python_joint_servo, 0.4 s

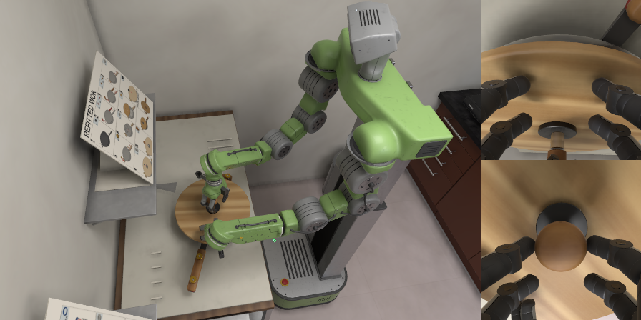R joints -26 3 54 58 63 -151 -136, 494 9 172, 0 1 -100, -71 -71 0, 41, tips 19 -28 147, 18 29 147, -18 28 147, -18 -28 147. L joints 6 -16 74 40 74 -123 -137, 506 109 135, 1 -52 -86, 100 3 0, 50, tips 18 33 146, 18 -33 146, -18 -33 147, -18 33 147. Torso joints 798. Base. Camera 539 723 1327, -12 -62 -78, -99 16 2
right.servo_j([-0.461, 0.044, 0.937, 1.008, 1.093, -2.629, -2.375])
right.gripper.move(0.041)
right.move_thumb(0.019, -0.028, 0.147)
right.move_index(0.018, 0.029, 0.147)
right.move_middle(-0.018, 0.028, 0.147)
right.move_ring(-0.018, -0.028, 0.147)
left.servo_j([0.098, -0.273, 1.288, 0.695, 1.293, -2.143, -2.384])
left.gripper.move(0.050)
left.move_thumb(0.018, 0.033, 0.146)
left.move_index(0.018, -0.033, 0.146)
left.move_middle(-0.018, -0.033, 0.147)
left.move_ring(-0.018, 0.033, 0.147)
torso.move(0.798)
base.move(0.000, 0.000, 0.000)

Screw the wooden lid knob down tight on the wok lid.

right.servo_j([-0.458, 0.041, 0.940, 1.016, 1.116, -2.655, -2.547])
right.gripper.move(0.025)
right.move_thumb(0.019, -0.024, 0.146)
right.move_index(0.018, 0.024, 0.147)
right.move_middle(-0.018, 0.023, 0.147)
right.move_ring(-0.018, -0.020, 0.147)
left.servo_j([0.099, -0.282, 1.281, 0.705, 1.289, -2.132, -2.397])
left.gripper.move(0.052)
left.move_thumb(0.019, 0.033, 0.146)
left.move_index(0.018, -0.035, 0.148)
torso.move(0.795)
